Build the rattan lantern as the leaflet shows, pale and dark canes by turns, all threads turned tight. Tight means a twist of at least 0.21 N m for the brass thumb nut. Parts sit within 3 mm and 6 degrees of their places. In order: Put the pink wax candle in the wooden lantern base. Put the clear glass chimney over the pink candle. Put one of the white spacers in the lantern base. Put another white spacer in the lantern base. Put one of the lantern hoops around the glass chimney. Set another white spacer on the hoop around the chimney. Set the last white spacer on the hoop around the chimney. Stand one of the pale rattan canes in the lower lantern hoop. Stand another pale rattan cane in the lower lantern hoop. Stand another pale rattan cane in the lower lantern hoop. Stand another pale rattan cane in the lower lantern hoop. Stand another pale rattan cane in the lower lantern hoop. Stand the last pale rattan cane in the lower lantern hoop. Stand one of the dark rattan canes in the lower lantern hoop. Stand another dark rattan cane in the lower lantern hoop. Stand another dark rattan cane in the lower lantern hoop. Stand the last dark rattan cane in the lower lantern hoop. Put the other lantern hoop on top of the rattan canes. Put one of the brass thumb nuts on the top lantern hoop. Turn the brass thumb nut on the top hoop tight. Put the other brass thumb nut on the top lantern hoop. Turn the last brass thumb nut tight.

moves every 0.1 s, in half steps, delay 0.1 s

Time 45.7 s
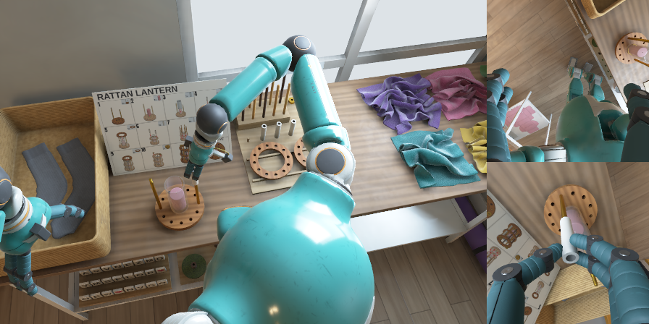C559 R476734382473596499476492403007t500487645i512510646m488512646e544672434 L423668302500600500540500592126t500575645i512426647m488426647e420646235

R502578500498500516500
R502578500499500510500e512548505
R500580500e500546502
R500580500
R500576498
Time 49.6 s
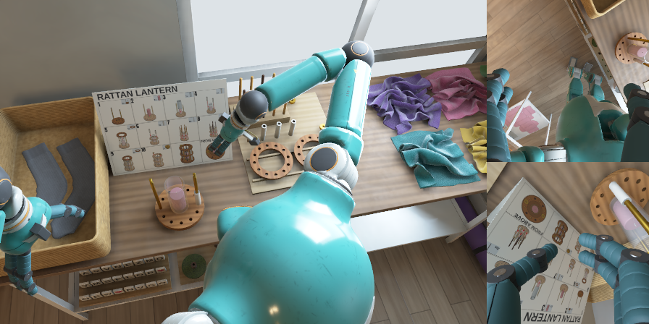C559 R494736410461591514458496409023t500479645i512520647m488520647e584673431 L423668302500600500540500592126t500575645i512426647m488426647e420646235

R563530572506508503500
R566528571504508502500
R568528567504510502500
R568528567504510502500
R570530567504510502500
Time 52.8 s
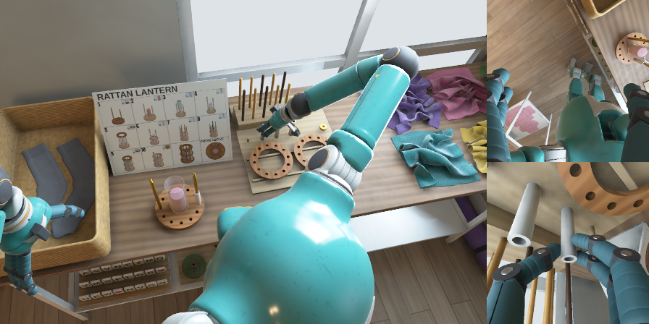C559 R532770450461587529443502418011t500485646i512513647m488513647e605666419 L423668302500600500540500592126t500575645i512426647m488426647e420646235

Ri500494498m500494498
R500484500
R500454500
R494426495500504500500i500494498
R483408486500508500500e523462464
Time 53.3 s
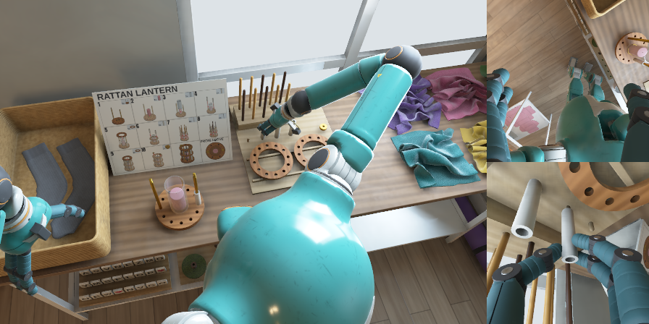C559 R532766450461587529442502418008t500487645i512513646m488512646e606663417 L423668302500600500540500592126t500575645i512426647m488426647e420646235

R470410473498514500500
R454422459498522500500
R439440448496528500500
R427456441496532500500
R427468441496534500500
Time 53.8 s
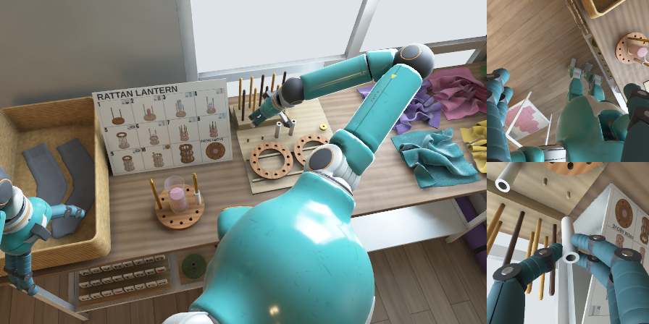C559 R522744441466588534429500429007t500487645i512512646m488511646e608659414 L423668302500600500540500592126t500575645i512426647m488426647e420646235

R431470443498534500500
R433472443498534500500e401580571 Le500500502
R431472441496534500500
R430474437496536500500
R424468437498536500500e332542530
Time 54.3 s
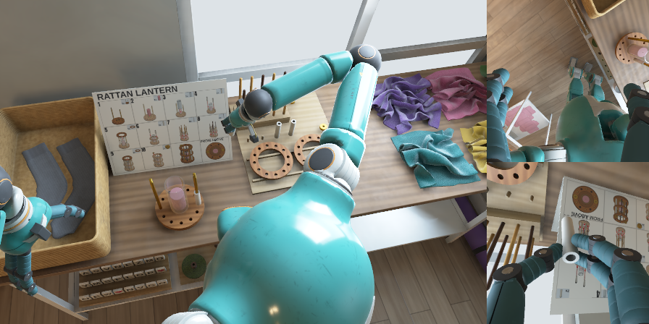C559 R503735424477589540411497455007t500487645i512512646m488511646e583678432 L423668302500600500540500592126t500575645i512426647m488426647e420646235

R424470435498536498500e332508510
R426470437498536498500e344472489
R426472437496536500500e360448473
R426470437496536500500e375434460
R426470437496536500500e386430447
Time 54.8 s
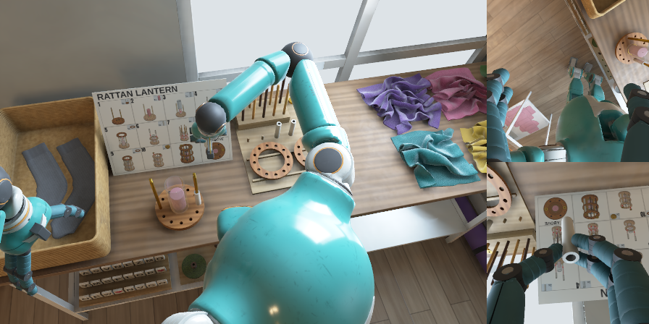C559 R482727407492590543401496488007t500487645i512512646m488511646e540677434 L423668302500600500540500592126t500575645i512426647m488426647e420646235

R426468437496536502500e400426436
R426470437496538502500e410426427
R425470439496536500500e419430420
R425468439496534500500e425448419
R425470439496536502500e429470419
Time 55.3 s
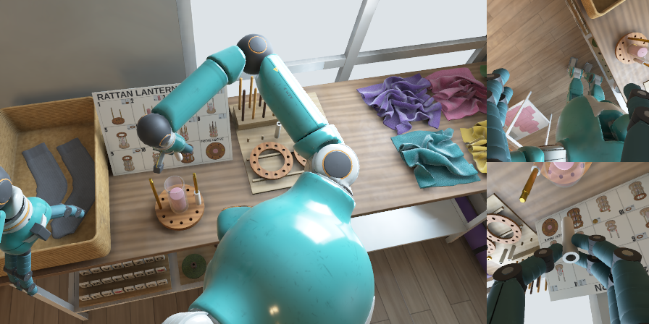C559 R461718389507591540403497523007t500487645i512512646m488511646e512657415 L423668302500600500540500592126t500575645i512426647m488426647e420645235

R431474445498532502500e439476420
R448492459498524502500e456490440
R468506475498516502500e471504465
R485506489
R494502495500502502500
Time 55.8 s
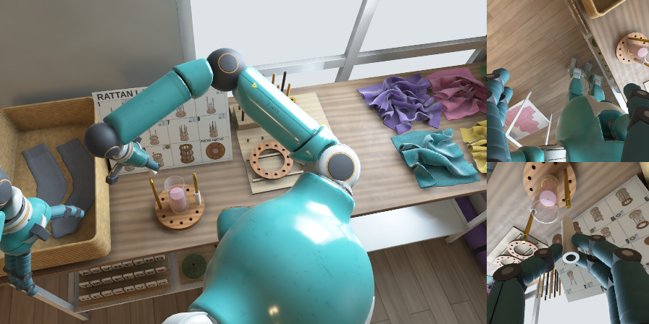C559 R446714376516592534412498548007t500487645i512512646m488511646e497652397 L423668302500600500540500592126t500575645i512426647m488426647e420646235

hold
hold
R498502500
hold
R500500500
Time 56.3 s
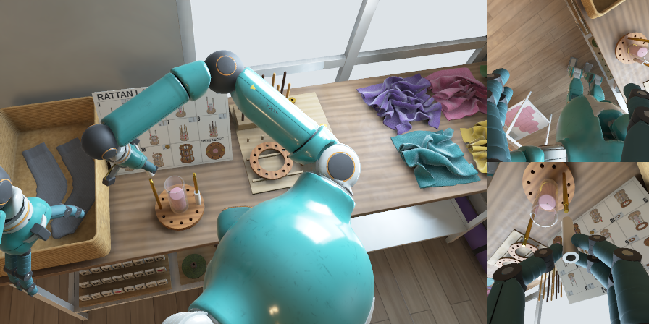C559 R445715375516593534413497549007t500487645i512512646m488511646e497653396 L423668302500600500540500592126t500575645i512426647m488426647e420646235

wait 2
R502500500496500504500
R502500500489500507500
R502502502487500509500
R502504500489500509500
R502508500491500507500
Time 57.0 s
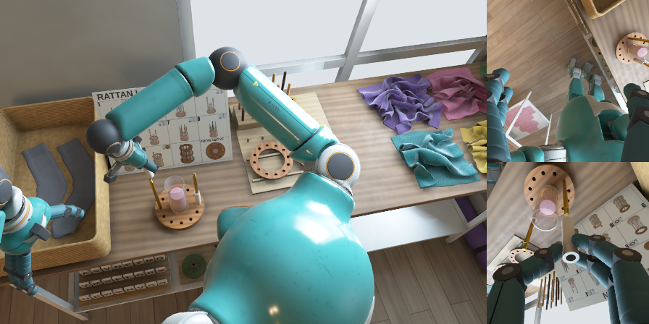C559 R445715375512595528413496549007t500487645i512512646m488511646e499653400 L423668302500600500540500592126t500575645i512426647m488426647e420646235

R502512500491500505500
R500520500
R500524500
R500526500
R500528500
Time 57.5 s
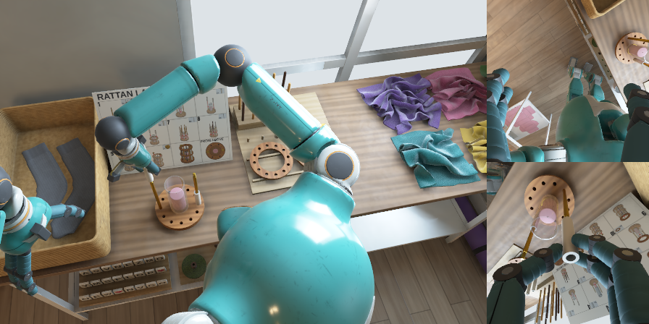C559 R445719375508597523413495549007t500487645i512512646m488511646e501656404 L423668302500600500540500592126t500575645i512426647m488426647e420646235

R500540500502500500500
R500552500504500498500
R500564498508500499500e481524488
R498574498510500497500e477528484
R500580498510500497500
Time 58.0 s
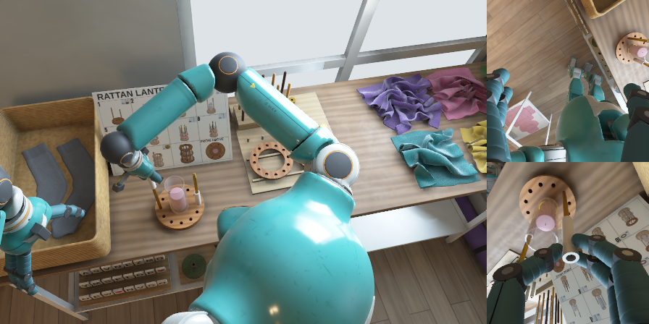C559 R445731375509596527413494549007t500487645i512512646m488511646e498661403 L423668302500600500540500592126t500575645i512426647m488426647e420646235

R500580500508500497500
R500576500506500499500t500506498i500493498m500494498
R500578500
R500580500
R500576500e491540493
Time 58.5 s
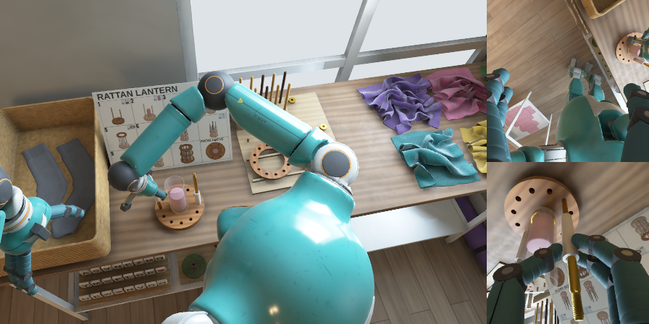C559 R445753375511594533413493548007t500487645i512512646m488511646e492673400 L423668302500600500540500592126t500575645i512426647m488426647e420646235

R500558500
R500538500
R502520500
hold
R500502500
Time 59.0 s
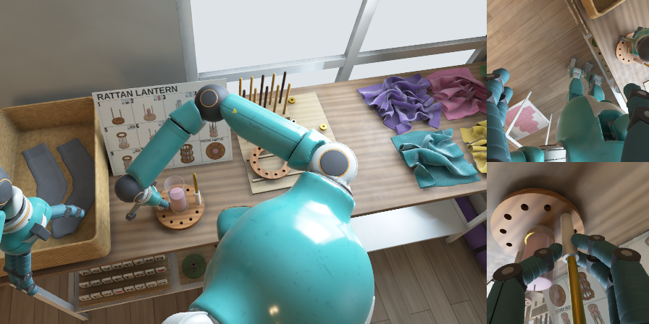C559 R445767375511594533413493549007t500487645i512512646m488511646e490681398 L423668302500600500540500592126t500575645i512426647m488426647e420646235

hold
Rt500505498i500495498m500496498
Rt500502499i500498499m500499499
R500500500t500499500i500501500m500501500
Rt500498500i500502500m500502500
Rt500497500i500504500m500503500
Rt500496500i500504500m500504500
Rt500495500i500506500m500507500
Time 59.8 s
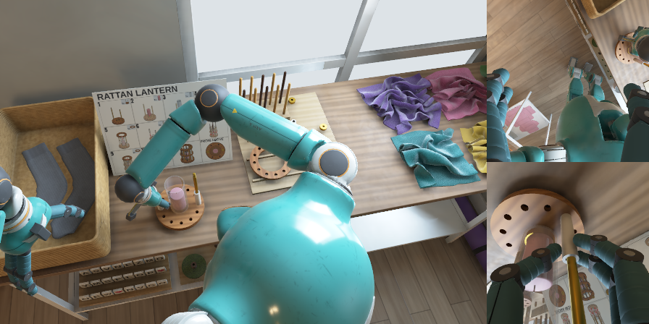C559 R445767375511594533413493548013t500484645i512515646m488514646e490681398 L423668302500600500540500592126t500575645i512426647m488426647e420646235

hold
hold
hold
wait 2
R500494500
R500470500t500499500
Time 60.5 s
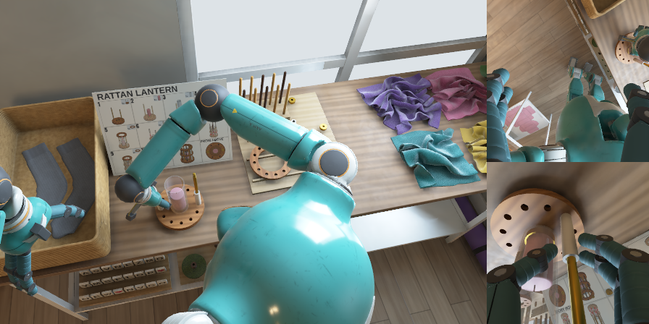C559 R445767375511594533413493548023t500480645i512520646m488520646e490681398 L423668302500600500540500592126t500575645i512426647m488426647e420646235

R500442502
R500420502498502502500
R500404500496502502500e519440514
R500398500494500501500e521436512
R502400500494500501500e525442512
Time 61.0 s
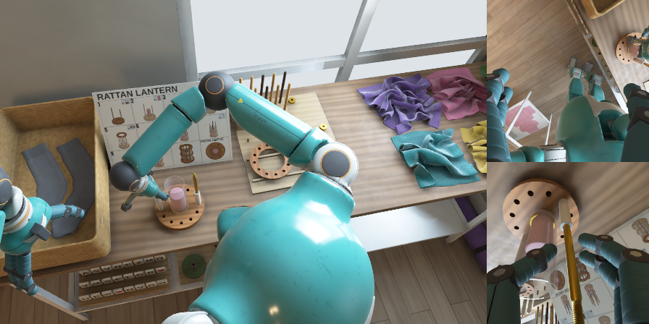C559 R445750375510594532413493549024t500479645i512520646m488520646e493671401 L423668302500600500540500592126t500575645i512426647m488426647e420646235

R508398505494502501500e531446515
R519406510492502501500e536452522
R544436524490502503500e554464543
R569470539490502503500
R580504544492502501500
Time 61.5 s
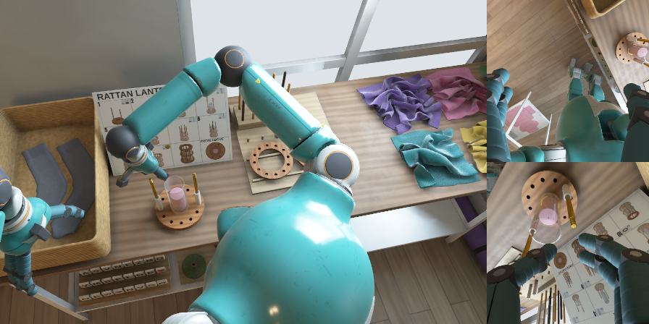C559 R450725377507597524414494550024t500479645i512520646m488520646e504657408 L423668302500600500540500592126t500575645i512426647m488426647e420646235

R582530544494502501500
R582542544494500501500
R582542544494500501500
R582542544494502501500e584514544
R580542544494502501500e589514539
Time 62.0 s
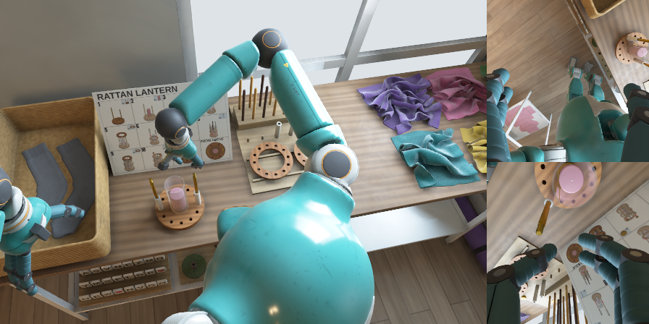C559 R473732389505598518414495551024t500479645i512520646m488520646e526660425 L423668302500600500540500592126t500575645i512426647m488426647e420646235

R580542544494502501500e593518533
R582542544494500501500
R582544544494500501500
R582544544494502501500
R580540544494502501500
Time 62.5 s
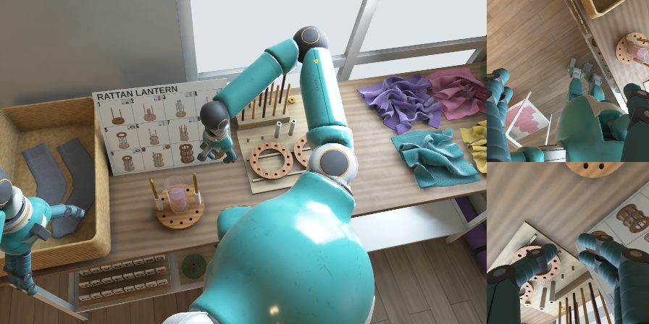C559 R495744402503599512415496552024t500479645i512520646m488520646e553665433 L423668302500600500540500592126t500575645i512426647m488426647e420645235

R580542542494500501500
R582542542494500501500
R582542544494502501500
R582542544494502501500
R580542544494500501500
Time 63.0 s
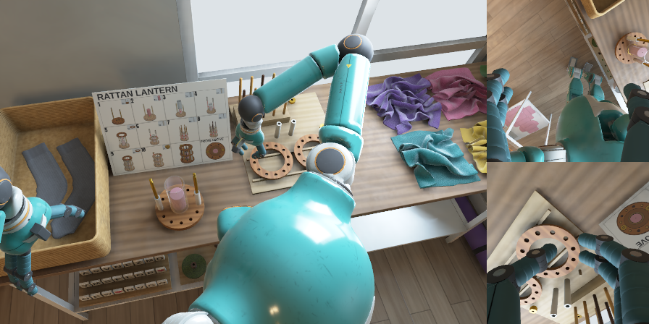C559 R518756413502600506416498554024t500479645i512520646m488520646e582668431 L423668302500600500540500592126t500575645i512426647m488426647e420645235

R574548541496500502500
R567554536496502502500
R544554524
R519546510
R504530502500500500500
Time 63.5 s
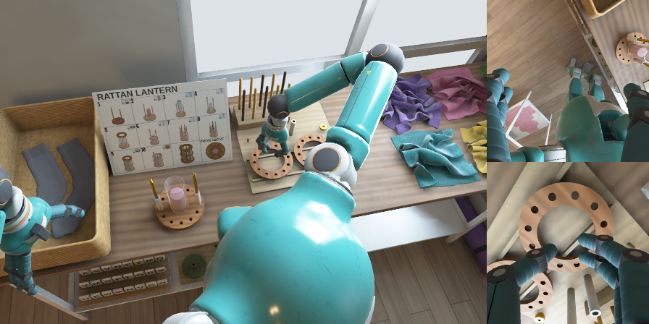C559 R537770423500600502416499554024t500479645i512520646m488520646e597669425 L423668302500600500540500592126t500575645i512426647m488426647e420645235

R500514500
hold
R500502500
hold
hold
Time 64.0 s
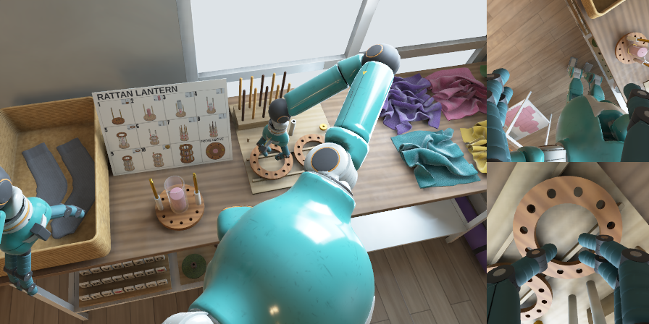C559 R537774424500600502416499554024t500479645i512520646m488520646e596670426 L423668302500600500540500592126t500575645i512426647m488426647e420645235

hold
Rt500496502i500504502m500504502
Rt500475504i500525504m500525504
Rt500446497i500554498m500554498
Rt500433484i500566487m500566487
Rt500447479i500551483m500550483
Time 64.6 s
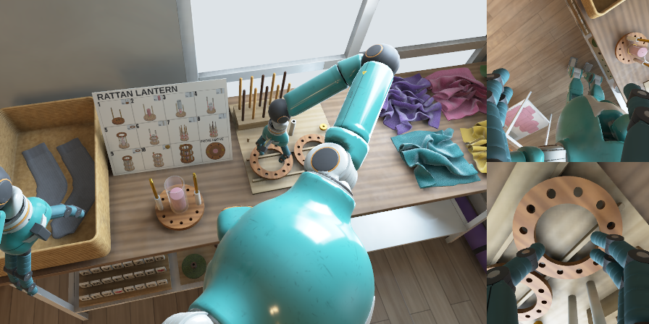C559 R537774424500600502416499554074t500453649i512545651m488545651e596670426 L423668302500600500540500592126t500575645i512426647m488426647e420645235

Rt500469481i500534481m500534481
Rt500489491m500517488
hold
Rt500493494
Rt500497498i500499501m500500499
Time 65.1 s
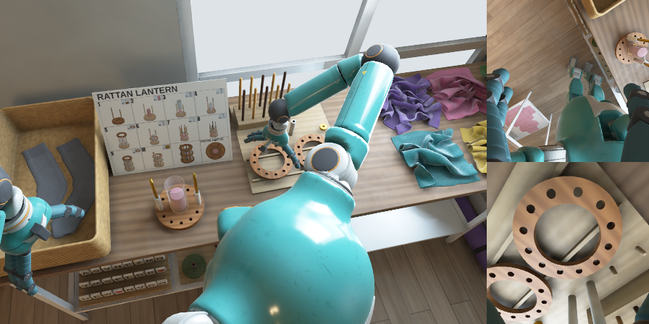C559 R537774424500600502416499554126t500401629i512601630m488601630e596670426 L423668302500600500540500592126t500575645i512426647m488426647e420645235

Rt500504504i500494504m500490506
Rt500507506m500494504
Ri500495503m500494503
Rt500506504i500495502m500496502
Rt500504503i500496502m500496502
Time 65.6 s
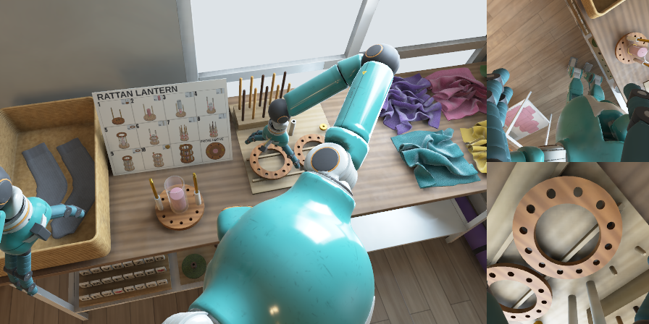C559 R537774424500600502416499554126t500404631i512595633m488595633e596670426 L423668302500600500540500592126t500575645i512426647m488426647e420645235

Rt500505503i500499501m500499501
Rt500499500i500499500
Rt500504502i500495502m500496502
R502514500t500499499i500501499m500499500
R502534500t500499500i500501500
R500544500t500498499i500501500e476516516
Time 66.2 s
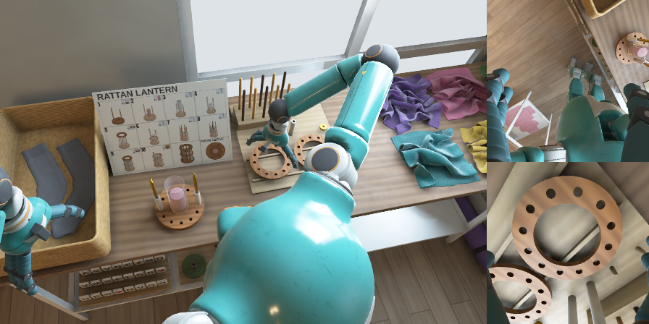C559 R537775424500600502416499554126t500410635i512590636m488589636e595671426 L423668302500600500540500592126t500575645i512426647m488426647e420645235

R500542500m500501500e472514515
R500528500
hold
hold
R500500500
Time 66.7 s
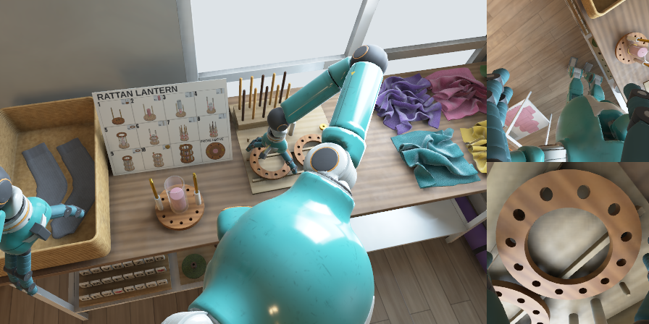C559 R537784424500600502416499554126t500408634i512591635m488591635e590674429 L423668302500600500540500592126t500575645i512426647m488426647e420646235

Rm500498501
Rt500509507i500491507m500490507
Rt500512508i500488508m500487508
Rt500513508i500487508m500488508
Rt500509505
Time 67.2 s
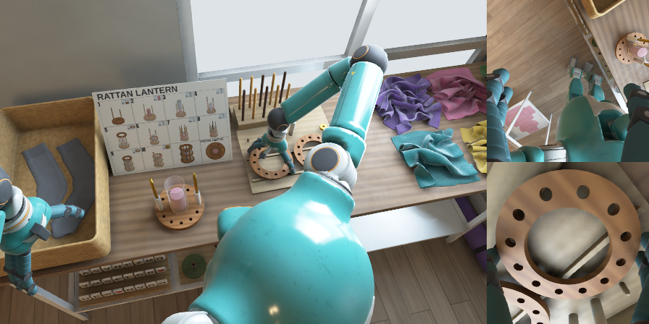C559 R537784424500600502416499554126t500415640i512583641m488583641e590674429 L423668302500600500540500592126t500575645i512426647m488426647e420646235

Rt500505502i500497501m500497501
Rt500511505i500493503m500492503
Rt500515506i500489504m500489504
hold
R500480502t500516507i500488505m500488505
R500450502
R500422500
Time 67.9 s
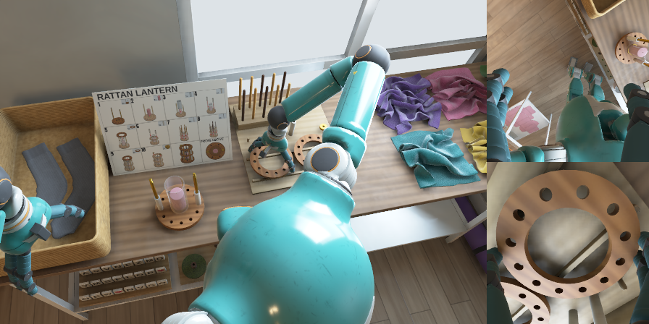C559 R537781424500600502416499554126t500417641i512582642m488582642e591673429 L423668302500600500540500592126t500575645i512426647m488426647e420646235

R500402498
R489396493
R473402483
R452418471498502500500
R433438462
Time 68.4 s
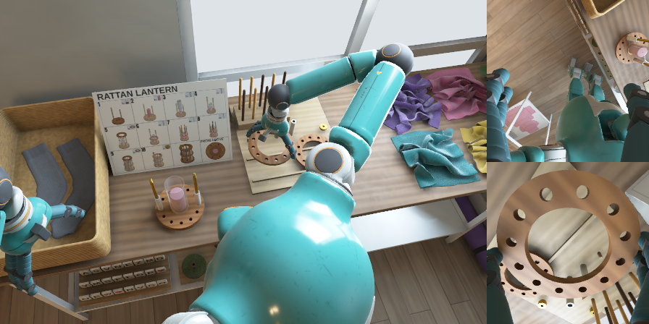C559 R534755421500600502416499555126t500417641i512582642m488582642e601665421 L423668302500600500540500592126t500575645i512426647m488426647e420646235

R422452454500502500500
R416456452
R416456452e404488533
R416456450500502500500
R416458450
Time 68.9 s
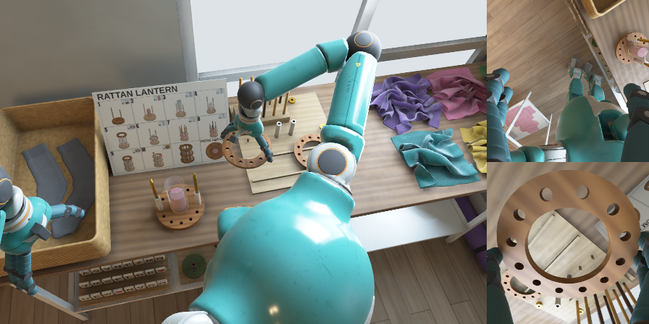C559 R512741408500600501417499556126t500417641i512582642m488582642e582664430 L423668302500600500540500592126t500575645i512426647m488426647e420646235

R414458450
R416458452498502500500
R416458452
R416458452e403476485
R416456450
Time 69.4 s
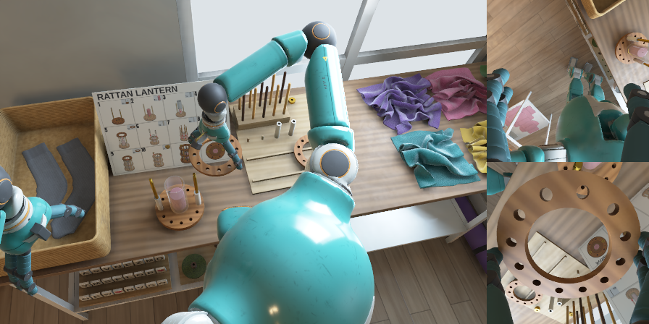C559 R488729395500600501418500557126t500417641i512582642m488582642e554660432 L423668302500600500540500592126t500575645i512426647m488426647e420646235

R416456450500502502500
R416460452
R418482454
R424516455500502500500e417504464
R449542469
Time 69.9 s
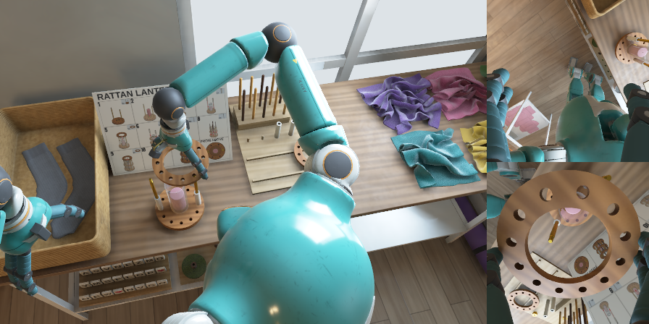C559 R465721381500600500419500558126t500417641i512582642m488582642e528655424 L423668302500600500540500592126t500575645i512426647m488426647e420646235

R475550486
R494542499t500514506i500487505m500487505
R500522500
R500508500
R500502500
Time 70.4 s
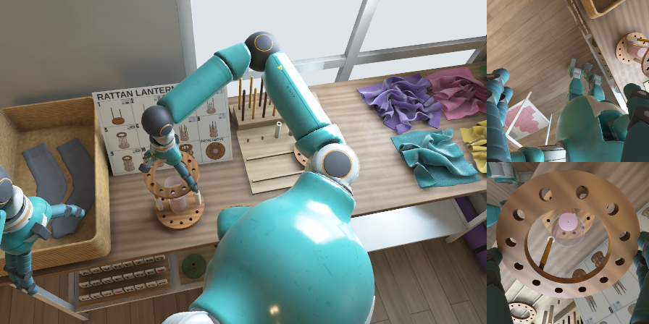C559 R460731378500600501419499559126t500416641i512582642m488582642e519660421 L423668302500600500540500592126t500575645i512426647m488426647e420645235

hold
hold
R500510500
R500520500502502498500
R500526500
R500524500
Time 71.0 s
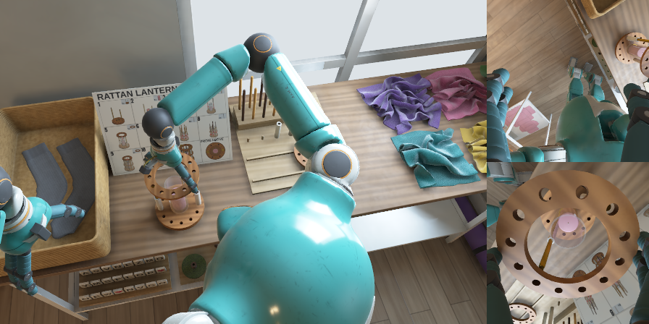C559 R460733378500600501419499559126t500416641i512581642m488582642e518661421 L423668302500600500540500592126t500575645i512426647m488426647e420645235

R500524500
R500528500
R500540500
R500554500e490522501
R500562500
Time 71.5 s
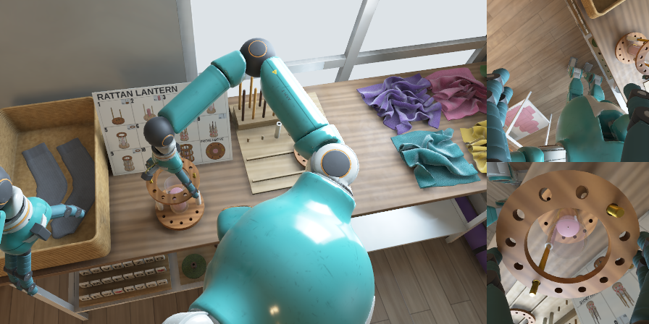C559 R460742378500600502419499559126t500416641i512581642m488582642e516666421 L423668302500600500540500592126t500575645i512426647m488426647e420645235

R500564500
R500562500
R500560500
R500544500
R502528500
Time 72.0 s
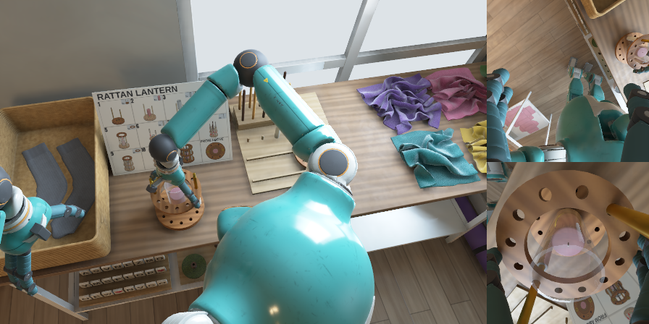C559 R459759378501600502420499559126t500416641i512581642m488581642e513675421 L423668302500600500540500592126t500575645i512426647m488426647e420646235

R500514500
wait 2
Rt500511505i500491504m500492504
Rt500504502i500497502m500497502
R500500500t500499500i500501500m500501500
Rt500498498i500502498m500502498
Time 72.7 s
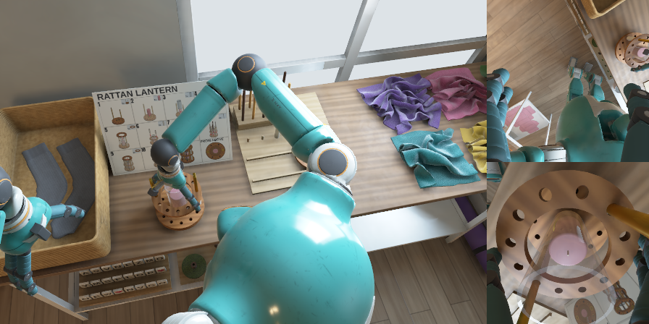C559 R459763379500600502420499559126t500415640i512583641m488583642e512677421 L423668302500600500540500592126t500575645i512426647m488426647e420646235

Rt500497498i500503498m500503498
Rt500496497i500504497m500504497
Rt500493495i500506496m500506496
Rt500495496i500505496m500505496
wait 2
Ri500501499m500501499
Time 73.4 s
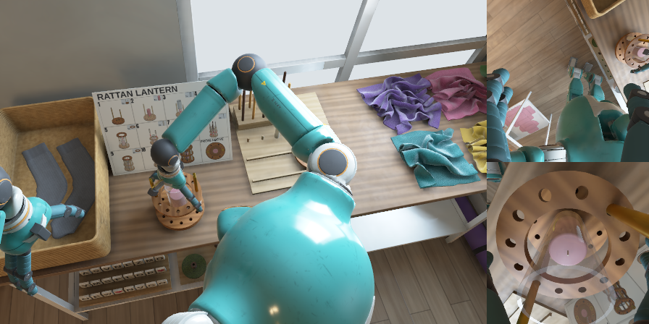C559 R459763379500600502420499559126t500408634i512590636m488590636e512677421 L423668302500600500540500592126t500575645i512426647m488426647e420646235

hold
R500496500i500501500
R500486500
R500476500
R500474500
R500476500e502480498
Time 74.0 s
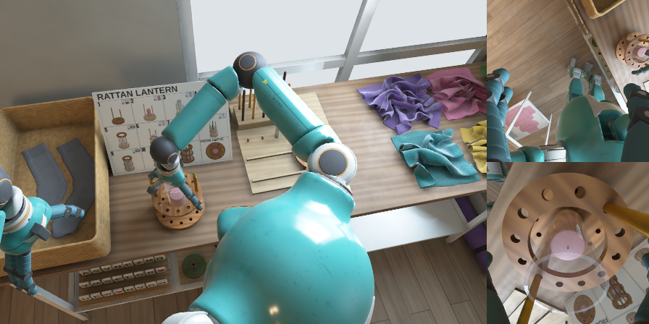C559 R459759378500600502420499559126t500408634i512591636m488591636e513676421 L423668302500600500540500592126t500575645i512426647m488426647e420646235

R500484500
hold
R500500500
hold
R500494500t500505504i500494504m500497503
R500468500500498500500t500513509i500487509m500489508
R500438500500496500500t500514509i500487509m500488508
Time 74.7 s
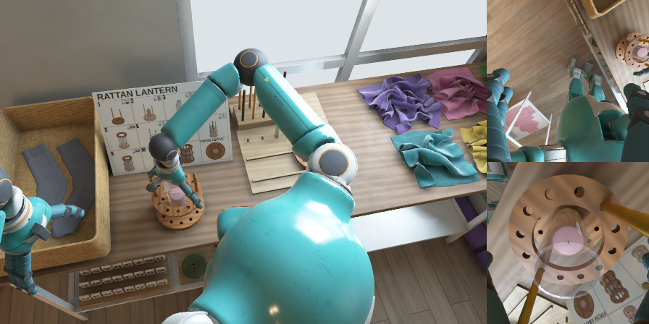C559 R460756378500600502420499559126t500409635i512590636m488590636e514673421 L423668302500600500540500592126t500575645i512426647m488426647e420646235

R500412500500494500500t500514507i500487507m500487508
R504402502500494500500t500511504i500486504m500488505
R517408514500494500500t500508502i500487502m500488503e536448505
R535426531500492500500i500488500m500490501e555456515
R556466549500492500500t500503500i500488500m500488500
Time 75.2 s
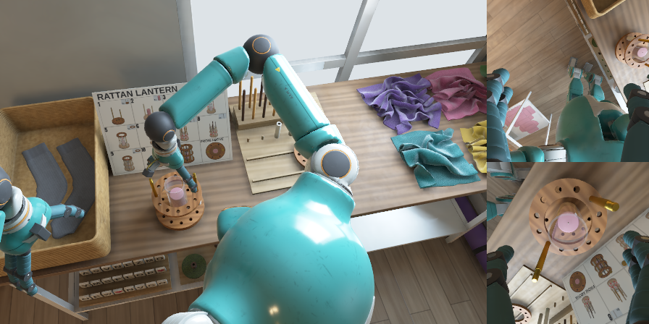C559 R461734379500600502417499555124t500428646i512568647m488571646e520661422 L423668302500600500540500592126t500575645i512426647m488426647e420646235

R572506563498494498500t500504500i500488500m500488500
R578526568498494498500t500510500i500488500m500488500
R578528570500494500500t500510500i500488500m500488500
R578528568500494500500t500510500i500488500m500488500
R578528568500494500500t500508499i500488500m500488500e597508513
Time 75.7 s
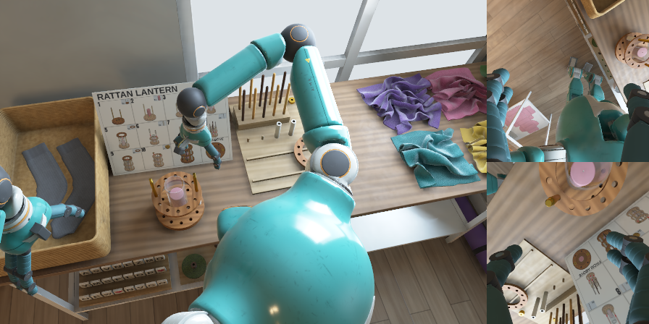C559 R480733396500600501413499550095t500439646i512550647m488553647e544661431 L423668302500600500540500592126t500575645i512426647m488426647e420646235

R576528567t500508499i500488500m500488500
R576528567500496500500t500509500i500488500m500488500
R576528567500494498500t500510500i500488500m500488500
R576528567500494498500t500511500i500488500m500488500
R576528567502494500500t500510500i500488500m500488500
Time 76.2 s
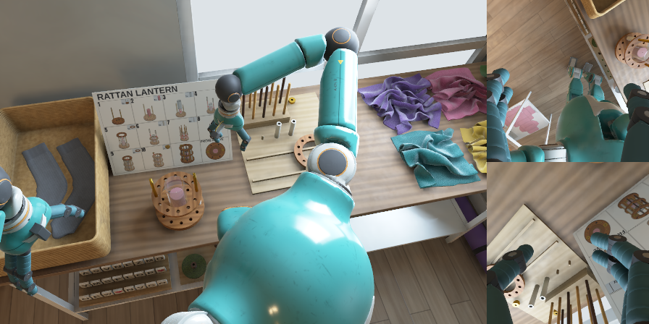C559 R502741415500600501411500545064t500452646i512532647m488535647e571665432 L423668302500600500540500592126t500575645i512426647m488426647e420646235

R576528567502494500500t500512500i500495500m500489500
R578528568500494500500t500512500i500495500m500495500
R576528567500494500500t500512500m500496500
R576528567500494500500t500512500
R576526567500494500500t500502499i500497499m500496499
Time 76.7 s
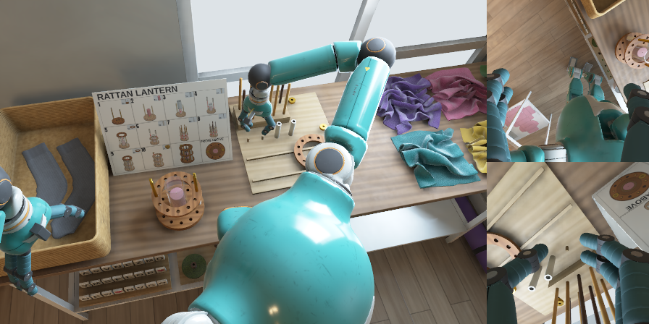C559 R523749433500600501408499540034t500470646i512521647m488522647e593666426 L423668302500600500540500592126t500575645i512426647m488426647e420646235

R576526567500494500500t500505498i500494498m500493498
R572528563502494500500t500502500i500499500m500499500
R554532547t500508499i500496499m500497499
R532534527500498500500t500512497i500493498m500494498
R515524513500498498500t500499500i500502500m500501500
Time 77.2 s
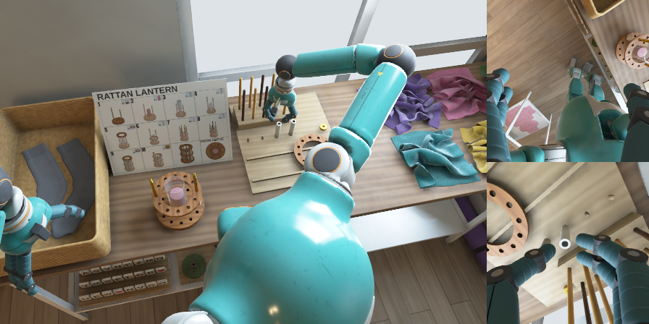C559 R543757450499600501406499535022t500478645i512517646m488517646e603665420 L423668302500600500540500592126t500575645i512426647m488426647e420646235

R505510507t500496502i500505502m500505502
hold
R500502500m500503501
hold
Ri500501500
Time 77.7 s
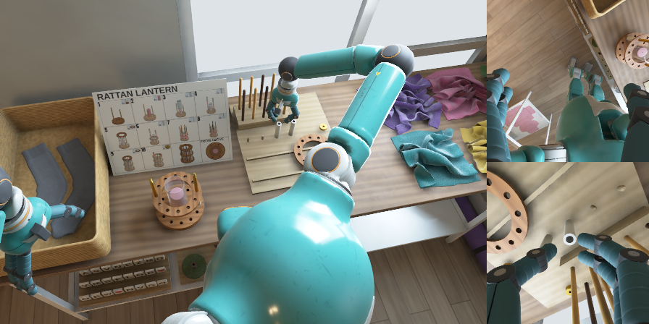C559 R545760452500600501406500535024t500478646i512519647m488520647e602666421 L423668302500600500540500592126t500575645i512426647m488426647e420646235

hold
hold
R500522500
R500542500
R500546500
R500538500
